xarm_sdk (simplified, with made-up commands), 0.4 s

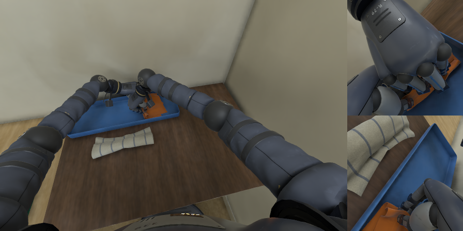R 589 116 33, 21 -22 -95, -16 95 -25, 0, tips 13 36 125, 20 50 125, 5 51 125, -13 48 122, -28 49 109. L 672 131 33, 21 -22 -95, -16 95 -26, 0, tips 16 -37 124, 22 -52 126, 4 -52 126, -12 -47 122, -28 -49 110. Base. Head -5 53. Camera 124 -5 605, 60 -5 -80, -8 -100 0
right.set_servo_cartesian([589.2, 115.8, 33.0, -165.3, 9.5, -167.9])
right.set_gripper_position(0)
right.move_thumb(13.3, 35.7, 124.6)
right.move_index(19.6, 49.9, 125.4)
right.move_middle(4.6, 50.9, 124.8)
right.move_ring(-12.8, 47.6, 121.7)
right.move_little(-27.8, 49.0, 109.1)
left.set_servo_cartesian([671.7, 131.0, 33.2, -164.9, 9.5, -167.8])
left.set_gripper_position(0)
left.move_thumb(15.7, -36.9, 124.4)
left.move_index(22.2, -52.1, 125.6)
left.move_middle(4.2, -51.6, 125.5)
left.move_ring(-12.5, -47.3, 121.7)
left.move_little(-27.6, -49.1, 109.5)
base.move(0.0, 0.0, 0.0)
head.move(-4.6, 53.3)

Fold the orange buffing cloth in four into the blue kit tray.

right.set_servo_cartesian([586.8, 129.7, 32.7, -165.3, 9.4, -171.9])
right.move_thumb(17.2, 57.8, 116.6)
right.move_index(19.4, 38.1, 120.4)
right.move_middle(4.8, 45.7, 122.1)
right.move_ring(-12.4, 47.0, 122.0)
left.set_servo_cartesian([670.9, 134.1, 33.3, -164.8, 9.7, -171.3])
left.move_thumb(17.3, -58.4, 115.9)
left.move_index(20.2, -40.1, 120.5)
left.move_middle(4.2, -45.4, 122.0)
left.move_ring(-12.4, -47.1, 121.6)
left.move_little(-27.7, -49.0, 109.5)
base.move(0.1, 0.0, 0.0)
